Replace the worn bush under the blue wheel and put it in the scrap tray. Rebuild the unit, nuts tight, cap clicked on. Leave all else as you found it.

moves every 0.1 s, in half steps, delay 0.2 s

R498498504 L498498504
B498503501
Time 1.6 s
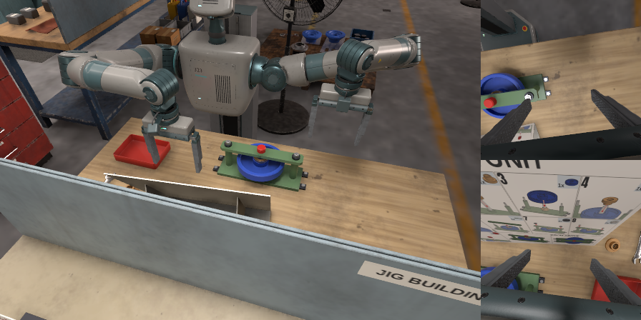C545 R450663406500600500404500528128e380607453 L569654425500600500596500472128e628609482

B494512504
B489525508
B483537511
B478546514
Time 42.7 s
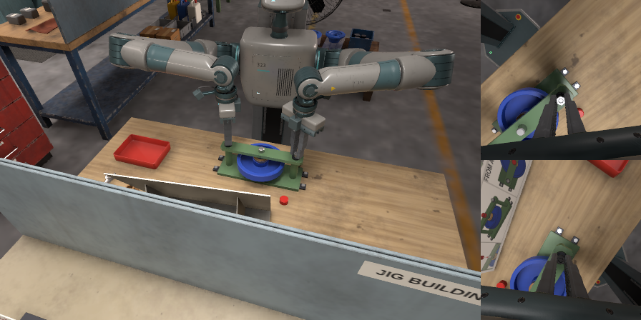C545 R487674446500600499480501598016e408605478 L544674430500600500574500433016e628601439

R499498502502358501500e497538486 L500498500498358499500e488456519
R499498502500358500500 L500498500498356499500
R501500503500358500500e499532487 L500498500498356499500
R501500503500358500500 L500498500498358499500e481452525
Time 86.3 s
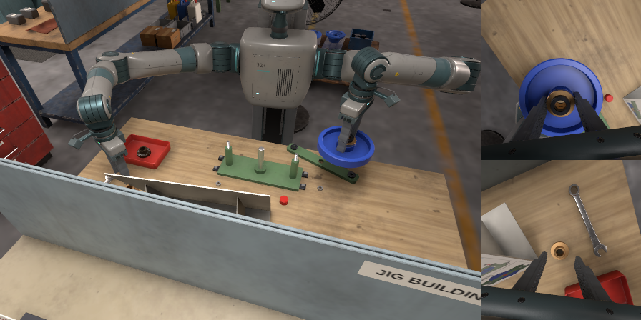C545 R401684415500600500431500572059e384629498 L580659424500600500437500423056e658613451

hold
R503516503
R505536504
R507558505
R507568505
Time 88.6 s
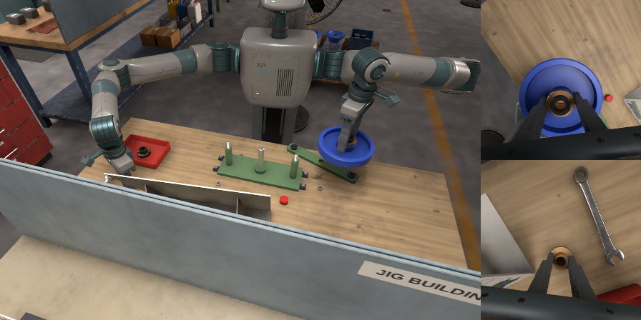C545 R402702415500600500431500572031e383637499 L580659424500600500437500423056e658613451

hold
hold
hold
R502476501
R507452503
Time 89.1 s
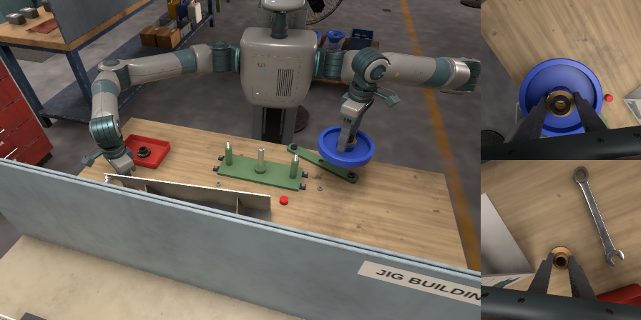C545 R402702415500600500431500572031e383637499 L580659424500600500437500423056e658613451

R532422507e509466489
R564408513e512458486
R597416521e516458483
R621432526e521462474
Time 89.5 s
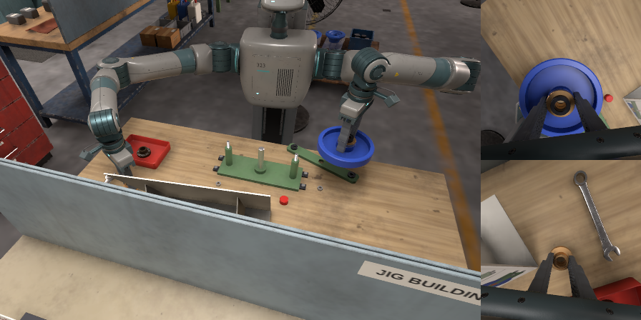C545 R404694415500600500431500572031e383634499 L580659424500600500437500423056e658613451

R633448529
R639454529
R639456529
R639456529
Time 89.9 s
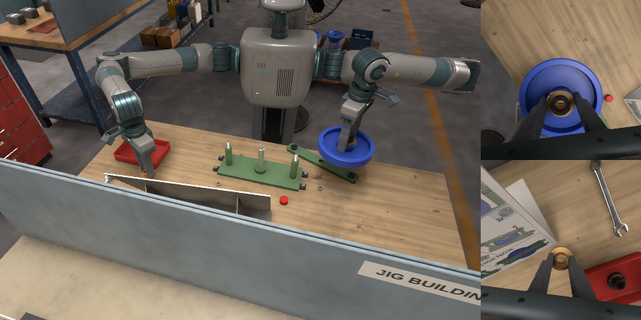C545 R423684419499600499431500572031e385628496 L580659424500600500437500423056e658613451

R639456529e542468450
R641456530e547462448
R641458530e556460443
R639458529e561460441
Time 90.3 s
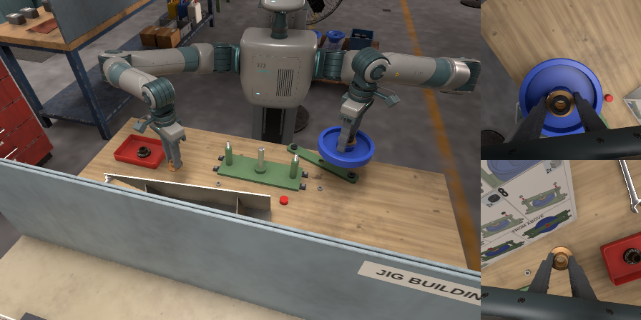C545 R445677424499600499431500572031e391623490 L580659424500600500437500423056e658613451

R639458529e568460439
R639458529e572458441
R639458531e581456440
R637458530e585456442
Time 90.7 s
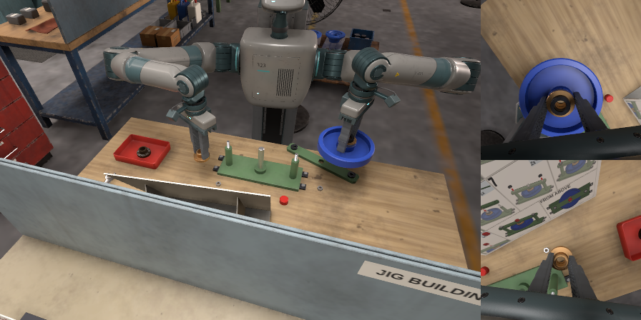C545 R468671428499600500431500572031e400616481 L580659424500600500437500423056e658613451

R637456530e593456443
R638458528e597456447
R637462530e603458449
R631470528e601464453
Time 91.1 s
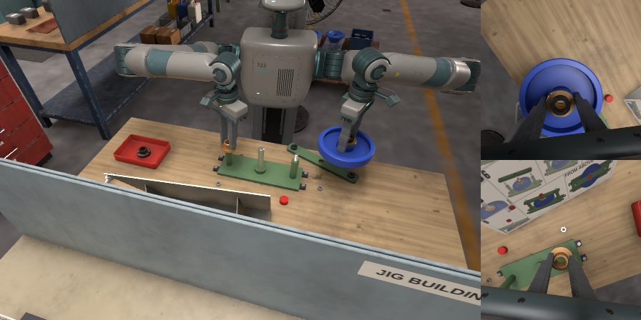C545 R491664433499600500431500572031e414608472 L580659424500600500437500423056e658613451

R610498526e584484459
R581526518e562504465
R547540513
R518536508
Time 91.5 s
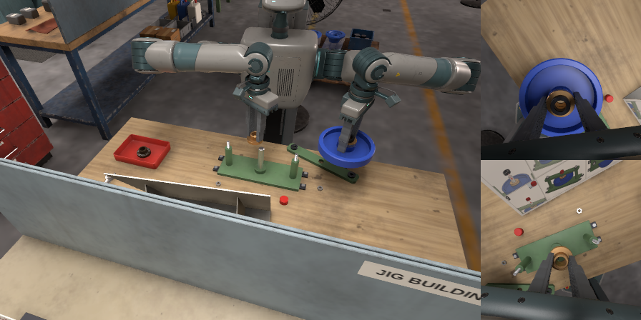C545 R513662437499600500431500572031e432602463 L581659424500600500437500423056e658613451

R505522504
R500510504
hold
hold
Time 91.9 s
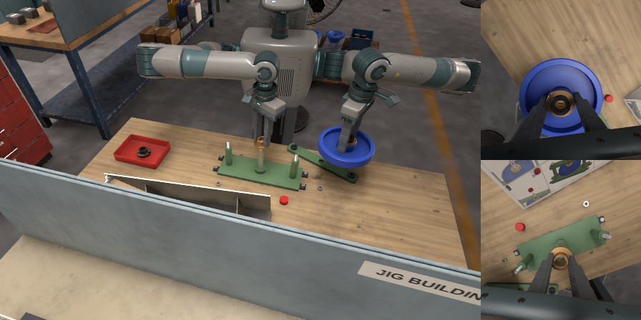C545 R516667438500600500431500572031e434604461 L580659424500600500437500423056e658613451

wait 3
R497496503
R494496504
hold
hold
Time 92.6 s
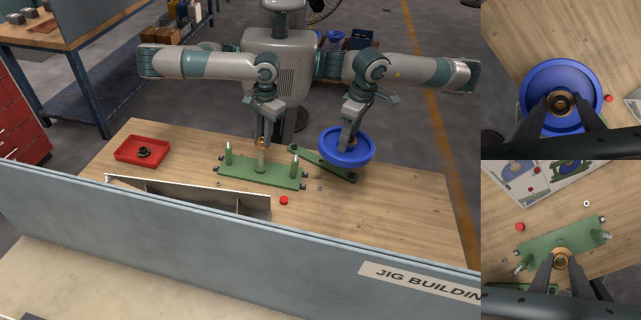C545 R516667438500600500431500572031e434604461 L580659424500600500437500423056e658613451

hold
hold
R498508504
R498520504
R497534503
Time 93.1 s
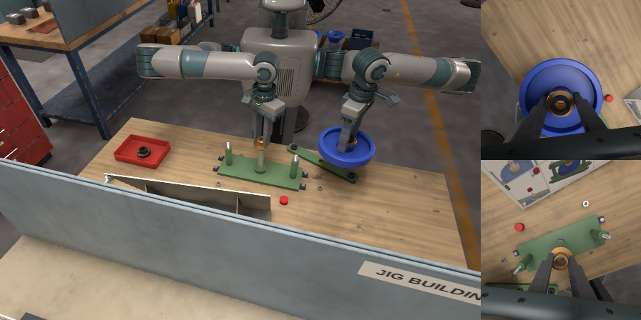C545 R515667438500600500431500572031e434605461 L580659424500600500437500423056e658613451

R497544501
R499558502
R497574503
R497582503e498546484
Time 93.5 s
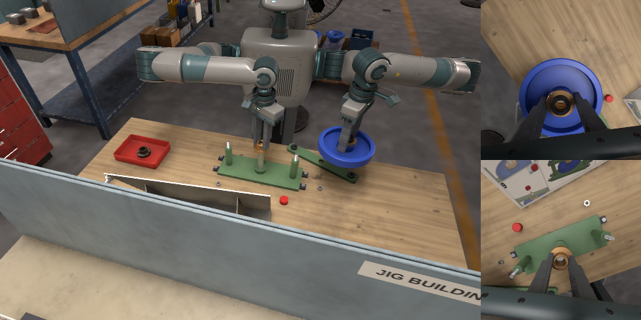C545 R515673438500600500431500572031e433609459 L580659424500600500437500423056e658613451

R497580503e497546486
R497568503e498538488
R497554503
R497540503
